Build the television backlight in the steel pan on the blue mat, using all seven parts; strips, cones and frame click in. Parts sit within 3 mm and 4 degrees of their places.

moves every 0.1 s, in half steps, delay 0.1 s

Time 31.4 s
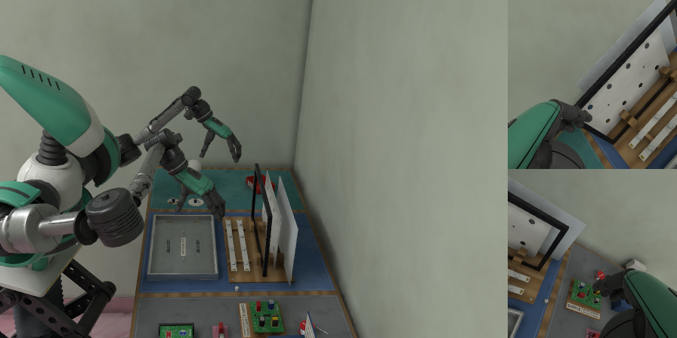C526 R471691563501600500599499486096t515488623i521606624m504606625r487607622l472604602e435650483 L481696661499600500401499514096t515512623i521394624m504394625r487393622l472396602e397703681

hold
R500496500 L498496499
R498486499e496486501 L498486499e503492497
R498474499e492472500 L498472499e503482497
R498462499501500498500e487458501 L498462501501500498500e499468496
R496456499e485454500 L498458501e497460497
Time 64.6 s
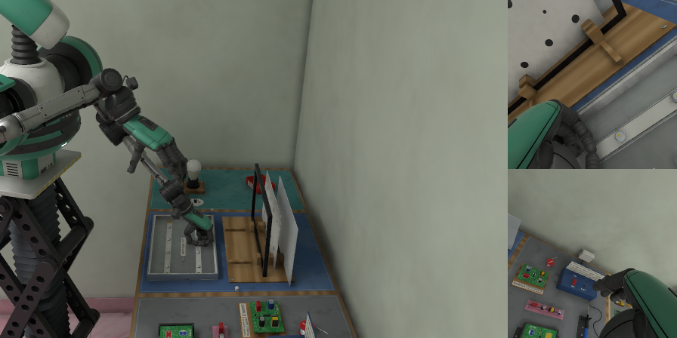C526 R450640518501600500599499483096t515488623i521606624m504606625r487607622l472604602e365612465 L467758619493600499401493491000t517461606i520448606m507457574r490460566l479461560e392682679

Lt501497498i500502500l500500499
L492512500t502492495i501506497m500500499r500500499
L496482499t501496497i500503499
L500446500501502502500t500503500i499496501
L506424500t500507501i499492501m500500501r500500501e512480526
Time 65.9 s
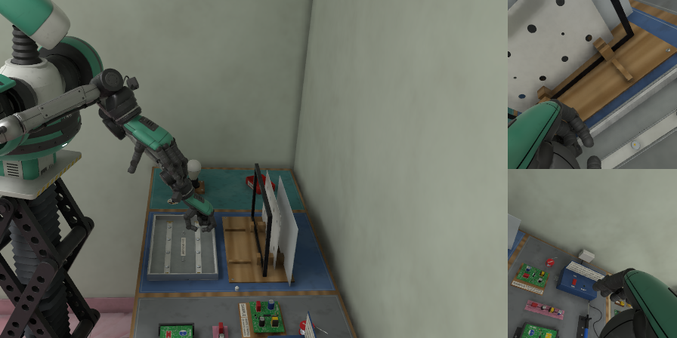C526 R450640518501600500598499483096t515488623i521606624m504606625r487607622l472604602e365612465 L468744619491600500401491492004t518467606i518439608m507457575r490460566l478461560e394678684

Lt500528518i496466516
Lt501535511i499467507
Lt498530502i501476499
Lt497517498i501489498
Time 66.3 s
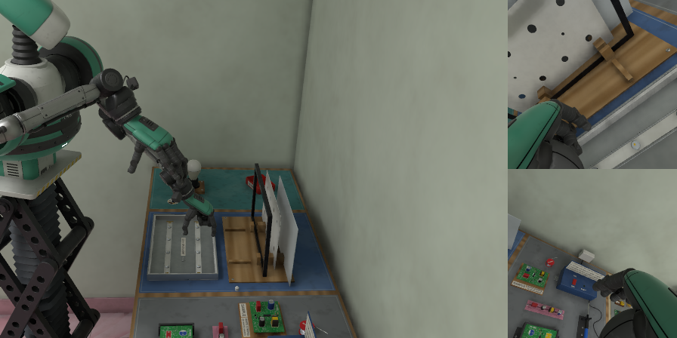C526 R450640518501600500598499483096t515488623i521606624m504606625r487607622l472604602e365612465 L468744619491600500401491492057t518501625i515402625m507457575r490460566l479461560e394678684

hold
hold
L506486502t500498501i500507502
L511470505500498500500t500492501i500512502
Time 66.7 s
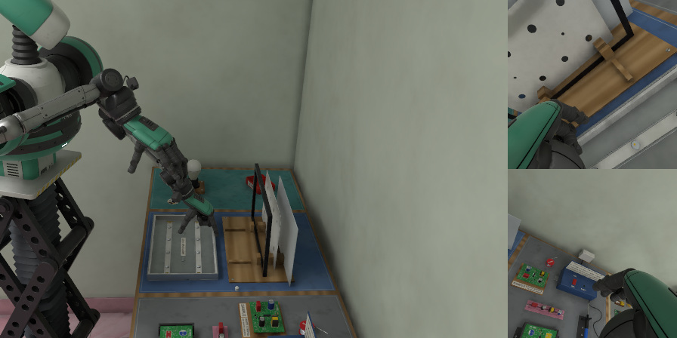C526 R450640518501600500598499483096t515488623i521606624m504606625r487607622l472604602e365612465 L468744619491600500401491492071t515512623i515395624m507457575r490460566l479461560e394678684

L520446509500496500500t500488501i500515501
L528430513500494500500t500487501i500511500
L531420514500494500500i500510499
L531418514500494500500i500511500
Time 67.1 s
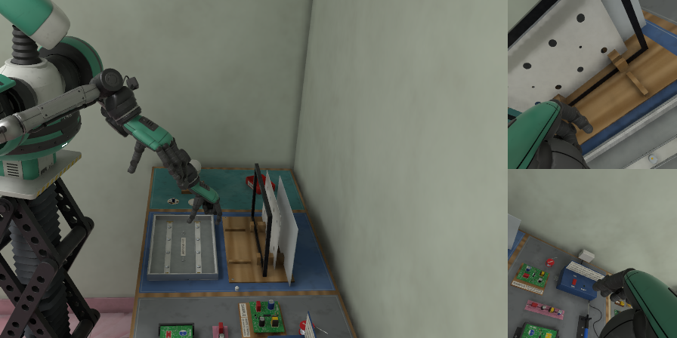C526 R450640518501600500598499483096t515488623i521606624m504606625r487607622l472604602e365612465 L472732622492600499401492488048t515497627i515412626m507457575r490460566l479461560e396676685

L531418514500494500500t500497498i500512500
L531418516502494501500t500492499i500512500
L531418516502494501500t500490500i500512500e533478500
L533420515499494502500t500489500i500512500e535476499
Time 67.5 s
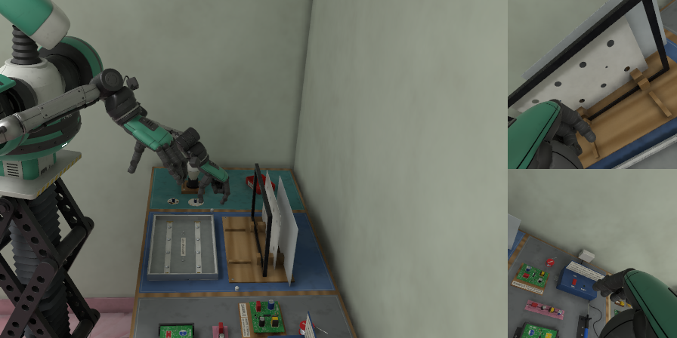C526 R450640518501600500598499483096t515488623i521606624m504606625r487607622l472604602e365612465 L479715625492600500402492484034t515491624i515427625m507457575r490460566l479461560e402673686

L542426513499494502500t500490500i500511500
L551434511t500490500i500506500
L561446510t500489500i500503500
L572456510t500489500
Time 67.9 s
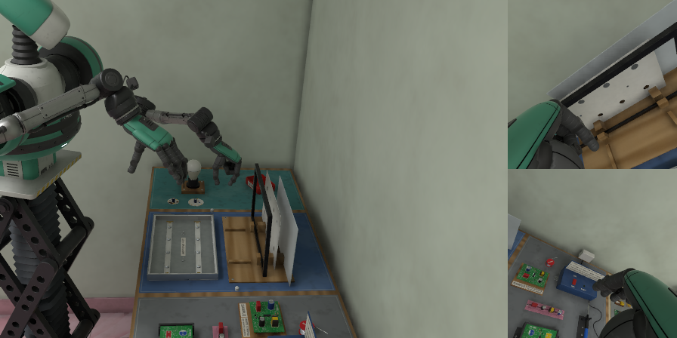C526 R450640518501600499598499483096t515488623i521606624m504606625r487607622l472604602e365612465 L489699627491600499402491481015t515478625i515439626m507457575r490460566l479461560e410668684

L578464508t500497499i501505499
L580472509t501485495i503517494m500500498r500499498l500499498
L583486507499500498500t500496500i500499500m499500500r500500499l500500499
L585496508t500500501
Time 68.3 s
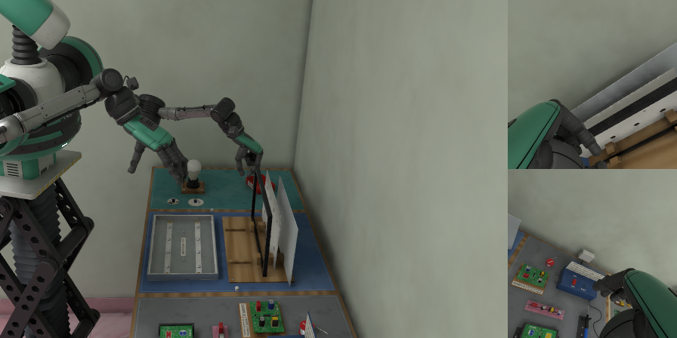C526 R450640518501600499598499483096t515488623i521606624m504606625r487607622l472604602e365612465 L506692629490600500402491481000t516465622i517450622m507457574r490459565l479461559e419664677

L582502509t500503502i499493503m500500501r500500501l500500501
L577506508t501489496i502512495m500500498r500500499l500500499
L556518506t500499500i500499500m500500499r500500501l500500501
L534526505t499502501
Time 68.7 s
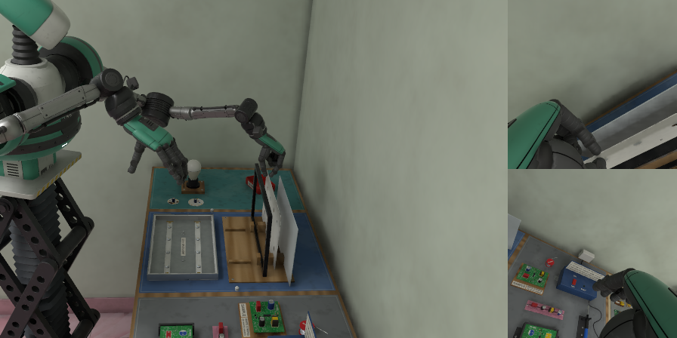C526 R450640518501600499598499483096t515488623i521606624m504606625r487607622l472604602e365612465 L523693630491600499402491481000t516461622i517449623m506457573r490460565l478461559e428659667

L516528502m500500501r500500501
L504522501i499497501
L498514499
hold
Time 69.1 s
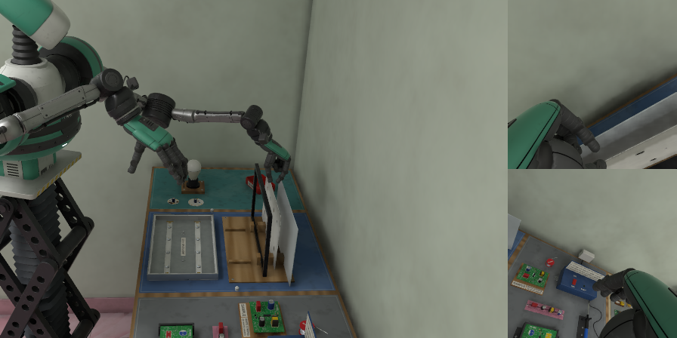C526 R450640518501600500598499483096t515488623i521606624m504606625r487607622l472604602e365612465 L526698631491600499402491481003t515466624i516440626m506457574r490460566l478461560e429659664

hold
hold
L501508504
L502520509
L503530511500498500500
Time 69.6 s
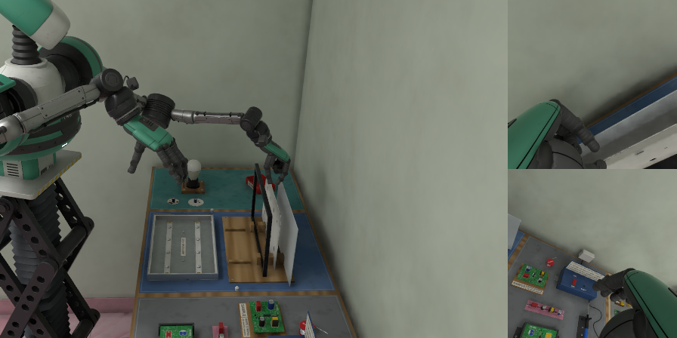C526 R450640518501600500598499483096t515488623i521606624m504606625r487607622l472604602e365612465 L526700631491600500402492481003t515466624i516440626m506457574r490460566l478461560e429659664

L504536509
L500538506
L499534502
L500526500
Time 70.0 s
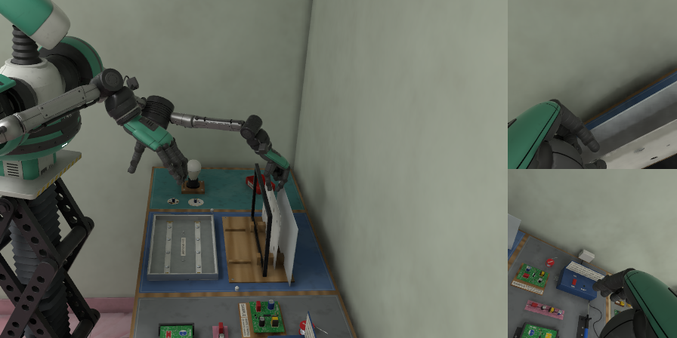C526 R450640518501600500598499483096t515488623i521606624m504606625r487607622l472604602e365612465 L526707633491600499402491480003t515466624i516440626m506457574r490460566l478461560e428660663

L500518500
L499510502
hold
hold
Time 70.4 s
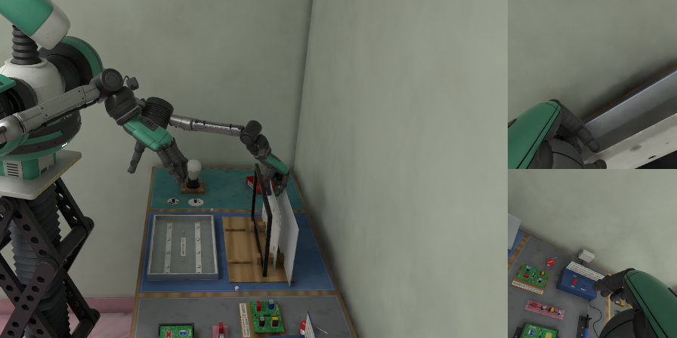C526 R450640518501600500598499483096t515488623i521606624m504606625r487607622l472604602e365612465 L527711633492600499402492480003t515466624i516440626m506457574r490460566l478461560e428662662

Lt500497500i500503500
Lt500495500i501505500
Lt500495500i501506500
Lt500495500i501506500
Lt500496500
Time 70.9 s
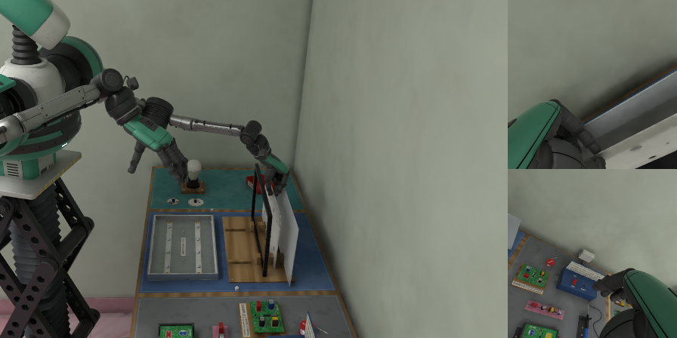C526 R450640518501600500598499483096t515488623i521606624m504606625r487607622l472604602e365612465 L527711633492600499402492480000t515461624i516445626m506457574r490460566l478461560e428662662

Lt500497499i500505498
Lt501489496i502513495m500500498r500500498l501500498
Lt503481492i504520491m500500497r500500497
Lt503478490i504521490m500500497r500500497l501500497
